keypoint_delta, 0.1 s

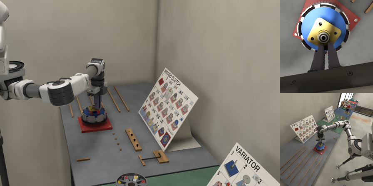R -197 788 1627, -1 100 1, 48 0 88, 9. Base. Camera 903, 1 40 92, 100 -3 0

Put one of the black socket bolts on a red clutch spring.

R500500500502501503498501496 B500500500
